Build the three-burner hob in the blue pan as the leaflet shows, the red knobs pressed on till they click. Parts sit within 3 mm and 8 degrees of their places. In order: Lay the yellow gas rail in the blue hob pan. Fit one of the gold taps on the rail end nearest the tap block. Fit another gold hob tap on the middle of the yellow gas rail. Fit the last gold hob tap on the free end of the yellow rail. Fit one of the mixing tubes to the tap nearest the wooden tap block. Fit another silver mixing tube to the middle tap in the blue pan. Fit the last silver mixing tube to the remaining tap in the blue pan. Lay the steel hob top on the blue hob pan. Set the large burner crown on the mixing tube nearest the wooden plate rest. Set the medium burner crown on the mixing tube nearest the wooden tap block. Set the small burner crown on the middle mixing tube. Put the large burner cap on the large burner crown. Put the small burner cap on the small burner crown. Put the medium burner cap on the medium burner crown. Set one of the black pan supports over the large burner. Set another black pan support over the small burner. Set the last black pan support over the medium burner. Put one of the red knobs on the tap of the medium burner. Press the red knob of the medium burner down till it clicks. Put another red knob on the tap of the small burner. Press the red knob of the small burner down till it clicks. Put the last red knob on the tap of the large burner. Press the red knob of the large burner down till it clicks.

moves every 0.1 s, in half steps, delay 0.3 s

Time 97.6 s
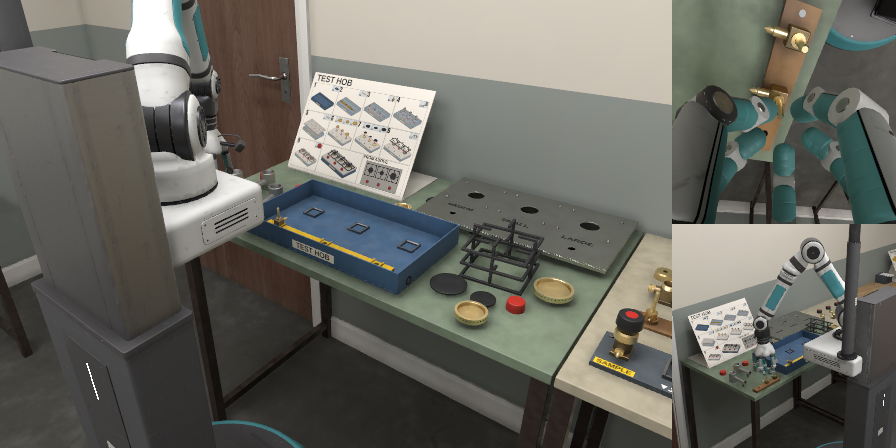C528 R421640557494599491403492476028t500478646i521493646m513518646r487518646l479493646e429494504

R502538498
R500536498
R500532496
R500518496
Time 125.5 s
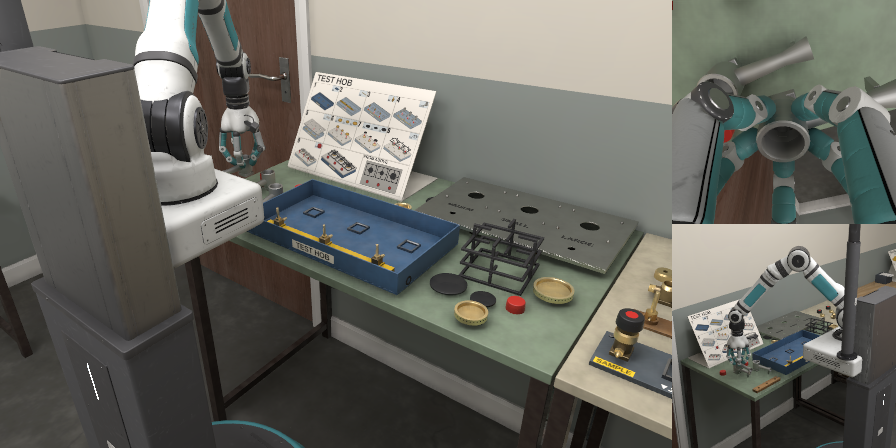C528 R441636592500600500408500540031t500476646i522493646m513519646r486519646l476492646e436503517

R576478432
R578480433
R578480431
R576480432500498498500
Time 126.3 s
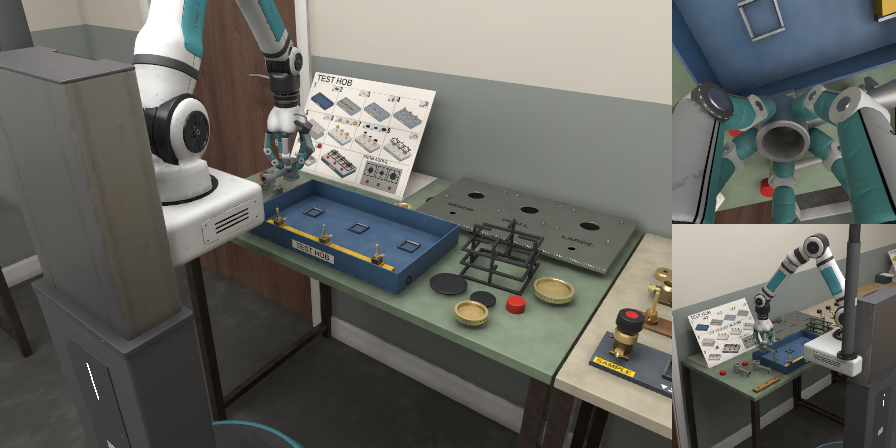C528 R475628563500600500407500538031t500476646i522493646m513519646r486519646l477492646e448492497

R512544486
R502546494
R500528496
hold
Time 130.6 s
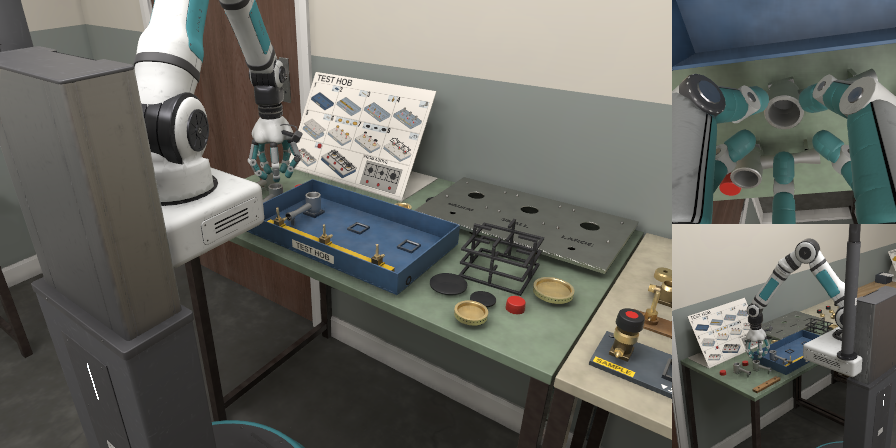C528 R462637573500600499402501518048t500468647i530490647m519526646r481525646l470490647e446498508

R500498496500500500500
R500500496
R500514498500504500500
R500526498500508500500
R500530498
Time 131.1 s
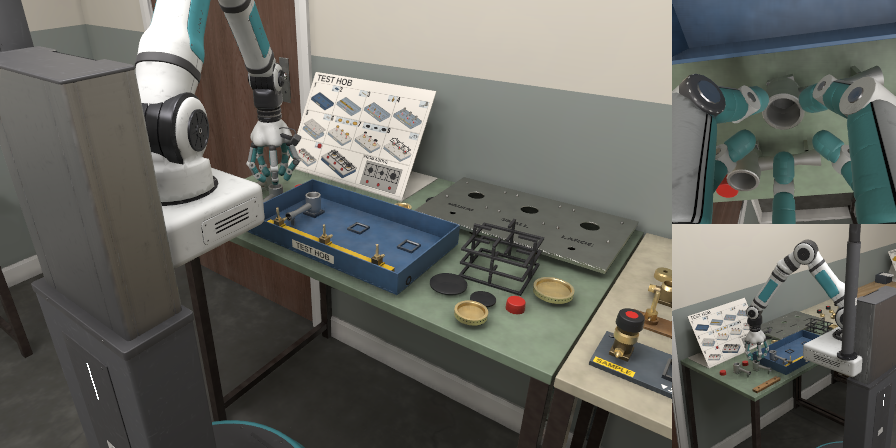C528 R461640574500600500402500518048t500468647i530490647m519526646r481525646l470490647e445499510

R500528498
R502526498
R500524496
R500514498
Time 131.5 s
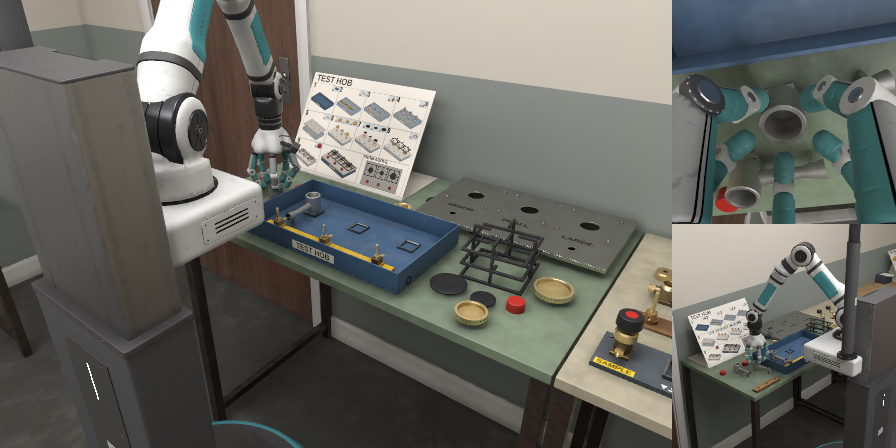C528 R461645574500600499402500521048t500468647i530490647m519526646r481525646l470490647e446501513

hold
hold
Rt500502500i498501500r501499500l501501500
Rt500505500i495502500m498497500r503496500l505502500
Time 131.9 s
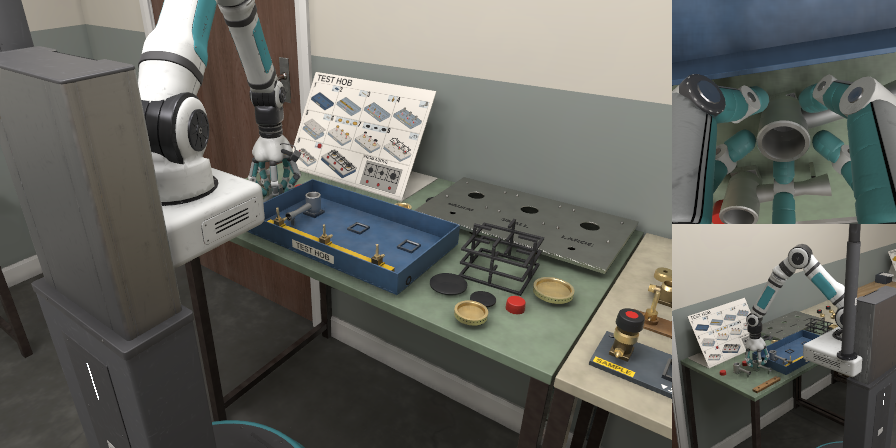C528 R461650574500600499402500521048t500468647i530490647m519526646r481525646l470490647e447504516

Rt500505500
Rt500505500i495502500r503496500l505501500
Rt500505500i495502500m498497500r503496500l505501500
Rt500505500i495502500m498497501r503496500l505501500
Rt500501500i499500500r501500500l500500499
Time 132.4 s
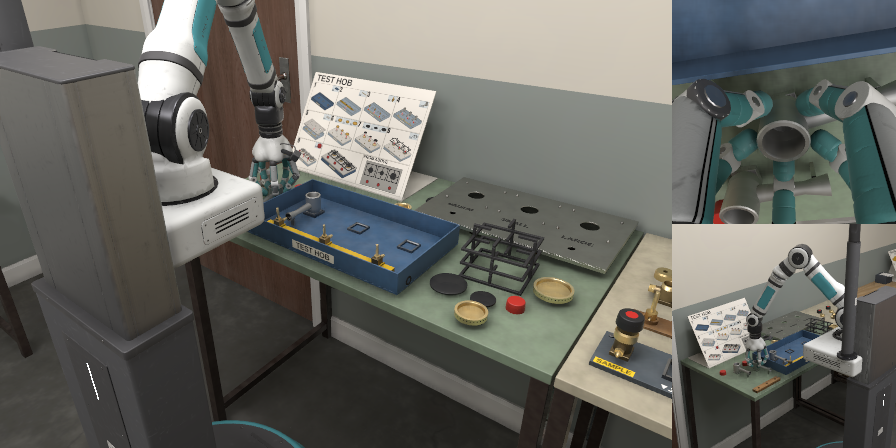C528 R461650574500600499402500521040t500473647i526492647m517523646r484522646l474492647e447504516

Rm497496500r500500499l499500499
Rt500505497i492502496m497496497r504494497l507502497
Rt500512495i484505493m493490494r509487494l516505494
Rt500517492i478507488m489484489r513481489l522507489
Ri478507488m488483489r513481488l522507488
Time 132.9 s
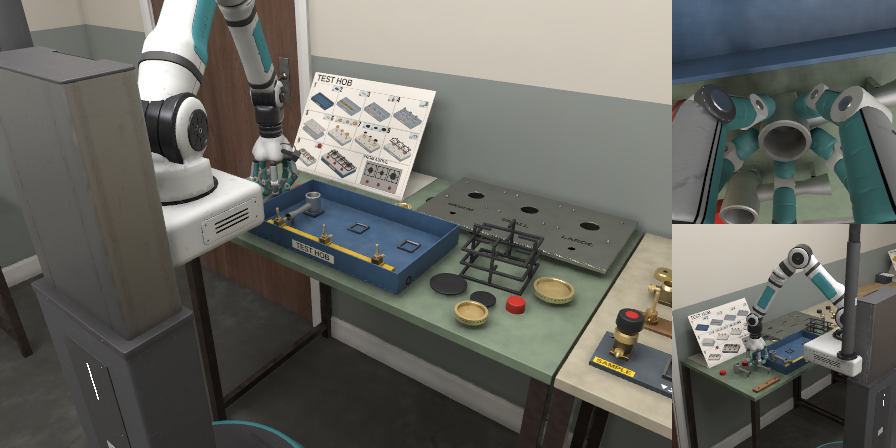C528 R461650574500600499402500521035t500475647i524492647m515521647r485521647l475492647e447504516

hold
hold
R500472498i479508488
R502446498r512480488
R504432494
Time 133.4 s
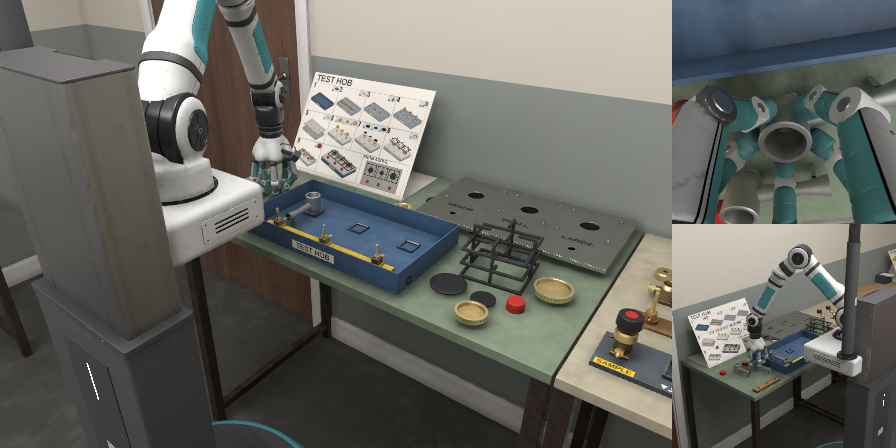C528 R461650574500600499402500521032t500478646i522493647m515520646r486520647l478493646e447504516

R508432490500502500500
R519442483
R531454471500504500500
R549470456500504500500
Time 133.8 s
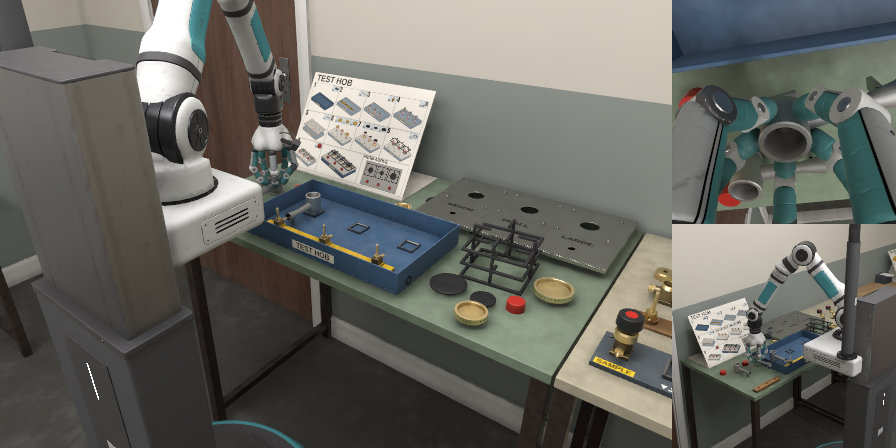C528 R462641574500600500402500521032t500478646i522493647m514520646r486520647l478493646e446499511

R566484440500506500500
R576492434500506500500
R578492433500506500500
R576494432498506500500
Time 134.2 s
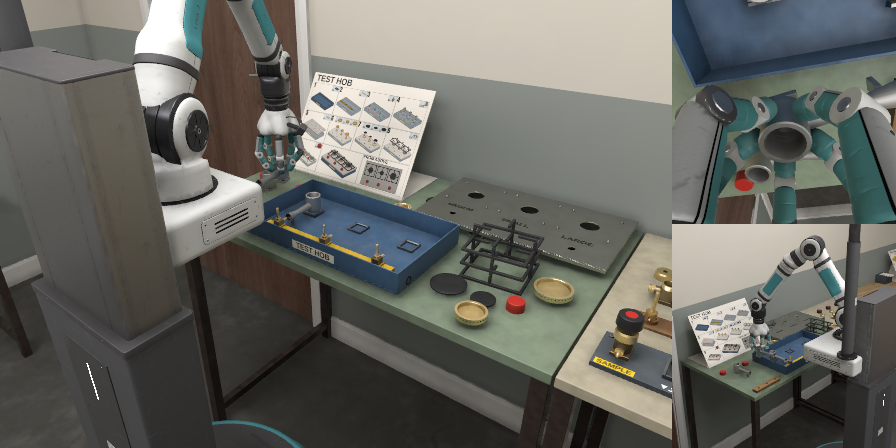C528 R468631568500600500403500524032t500478646i522493647m514520646r486520647l478493646e447494502

R576494432498506500500
R576494432500506498500
R578494433500508498500
R578494433500508500500
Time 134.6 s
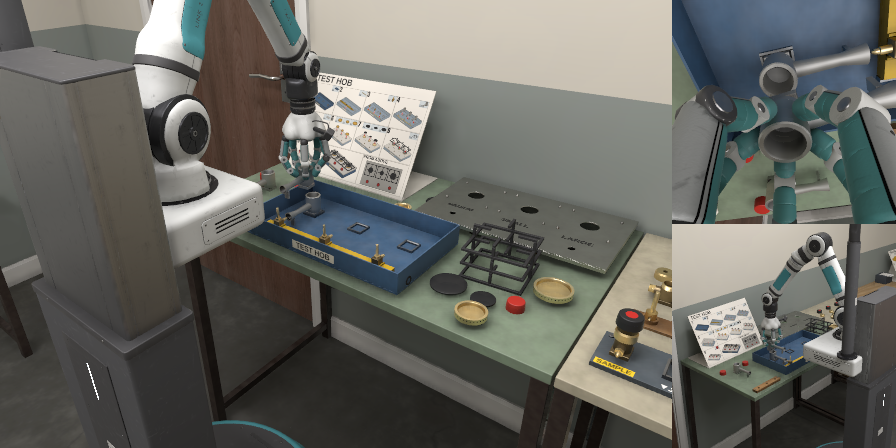C528 R485630554500600500404500528032t500478646i522493647m514520646r486520647l478493646e452491494

R576496434498506500500
R566502442498504498500r511479488l520507489
R552512454500504498500
R531528473
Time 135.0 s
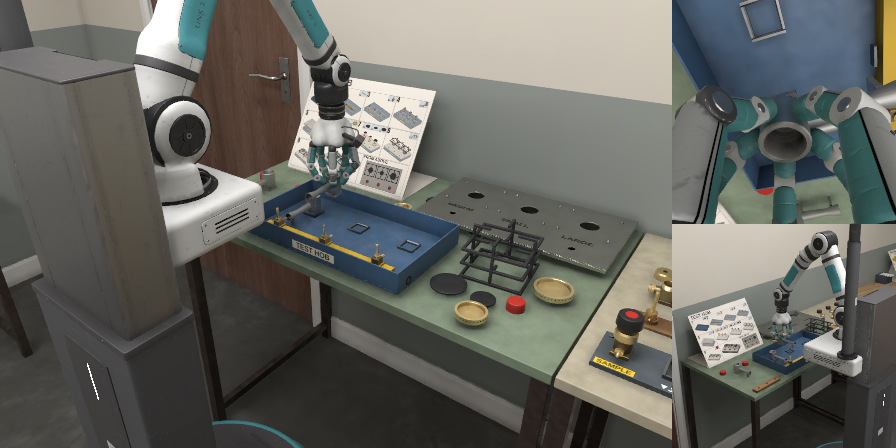C528 R502629540499600500406499533032t500478646i522493647m514520646r486520647l478493646e458490488

R510538488
R500526498
hold
hold
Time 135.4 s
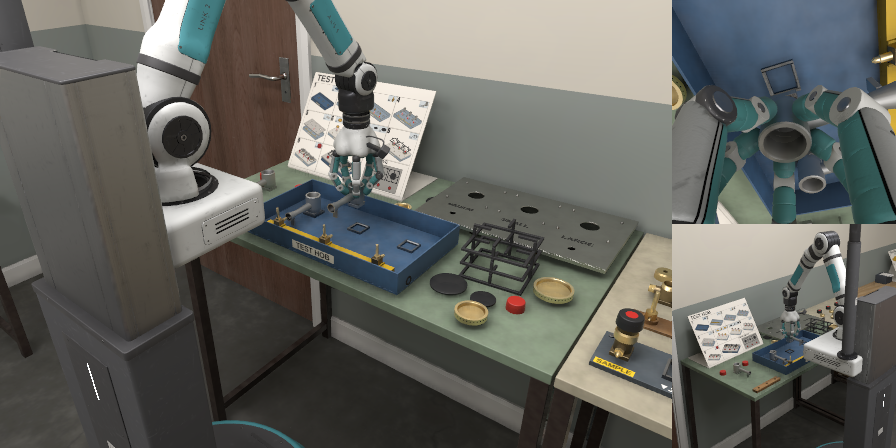C528 R514632530500600500407500536032t500478646i522493647m514520646r486520647l478493646e464492487

hold
R502516500
R504534500500502500500
R502538500
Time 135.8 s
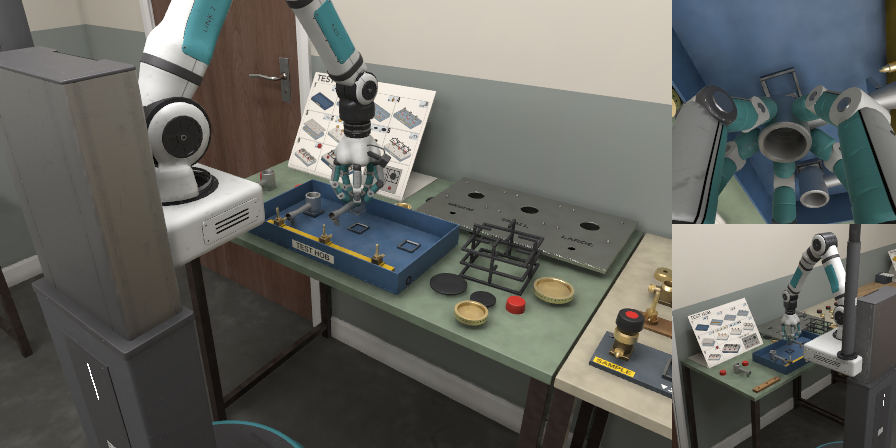C528 R514636530500600500407500536032t500478646i522493647m514520646r486520647l478493646e466493488

R500528498i479508488m489482489l520508489
R498520498
R500516498
R500516498
